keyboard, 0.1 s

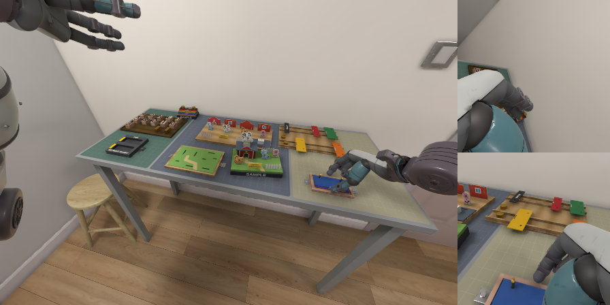R 357 422 393, -41 90 13, 28 -1 96, 37, tips 21 18 153, 21 97 155, 9 54 91. L -227 8 443, 72 21 66, 69 -33 -64, 119, tips 21 14 152, 30 -130 154, 6 -130 154. Base. Camera 454, 0 62 79, 100 0 0

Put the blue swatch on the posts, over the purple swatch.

R> r3 z3 thumb 0 -1 0
